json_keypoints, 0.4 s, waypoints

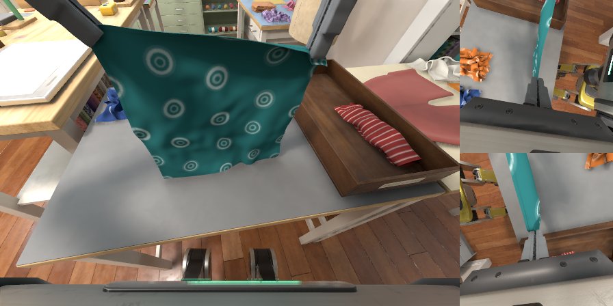R 358 -116 265, -1 8 -100, 98 17 0, 2. L 313 143 298, 9 -52 -85, -99 -17 0, 2. Base. Head 0 53. Camera 114 0 352, 61 0 -80, 0 -100 0
{"right": {"points": [359.6, -125.8, 385.0, 346.9, -117.7, 265.4, 368.9, -113.8, 265.4]}, "left": {"points": [301.7, 205.6, 400.1, 301.8, 141.3, 298.2, 323.2, 144.9, 298.2]}, "base": [0.0, 0.0, 0.000], "head": [0.001, 0.920]}

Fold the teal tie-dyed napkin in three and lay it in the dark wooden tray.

{"right": {"points": [359.5, -125.9, 385.0, 345.5, -118.1, 265.4, 370.3, -113.7, 265.5]}, "left": {"points": [301.6, 205.7, 400.2, 302.6, 141.6, 298.3, 322.3, 144.9, 298.4]}, "base": [0.0, 0.1, 0.000]}
